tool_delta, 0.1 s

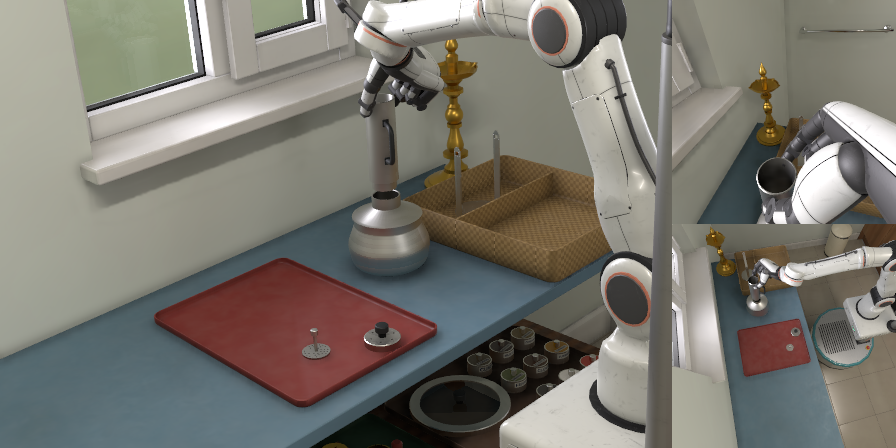R 36 614 1915, -39 80 46, 76 0 65, 31, tips 21 30 177, 21 101 178, 9 64 89, -14 61 80, -31 60 72. Camera 951, -3 41 91, 100 8 0

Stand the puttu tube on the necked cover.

R500500500500500500485t503527494i504473493m500500500r500500500l501500500
